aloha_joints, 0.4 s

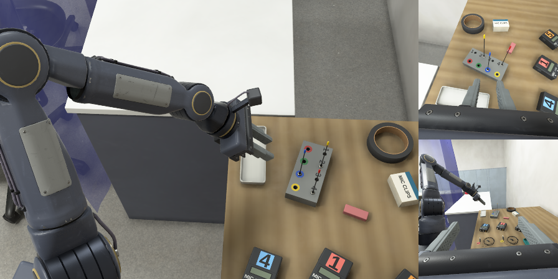R joints 19 33 13 88 54 90 60, 467 -100 1131, -17 98 -7, 98 17 2, 110. L joints -40 -23 -95 117 0 16 123, 302 560 949, 63 18 -76, 27 -96 0, 30. Torso joints 501. Camera 359 50 1780, -18 51 -84, 97 25 -5
[-0.691, -0.404, -1.653, 2.039, -0.004, 0.283, 2.152, 0.27, 0.331, 0.572, 0.227, 1.531, 0.947, 1.574, 1.043, 1.00, 0.501]

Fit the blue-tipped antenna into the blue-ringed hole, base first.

done
